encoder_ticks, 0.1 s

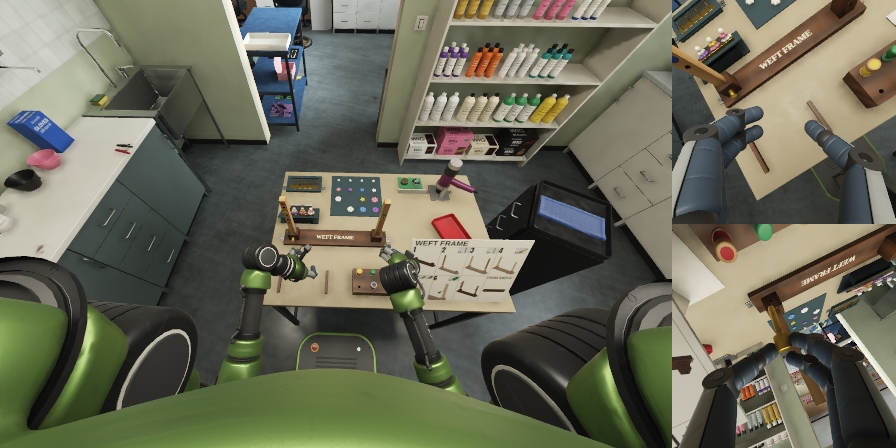R joints -19 -26 129 -38 -83 -43, 437 -180 219, 72 16 -67, 11 93 34, 9, tips 0 -14 145, 12 14 146, -12 9 145. L joints -3 -21 128 39 -101 52, 390 121 200, 50 -15 -85, -59 -78 -21, 45, tips 0 32 146, 12 -31 147, -12 -30 146. Torso joints 825. Base. Camera 100 3 955, 51 2 -86, 4 -100 0
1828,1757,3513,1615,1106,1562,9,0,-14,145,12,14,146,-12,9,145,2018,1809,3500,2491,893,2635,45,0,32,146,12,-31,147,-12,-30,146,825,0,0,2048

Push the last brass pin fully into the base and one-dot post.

1850,1799,3507,1680,1057,1644,0,0,-12,144,12,8,145,-12,9,145,1995,1811,3496,2432,842,2534,46,0,32,146,12,-31,147,-12,-30,146,825,0,0,2048
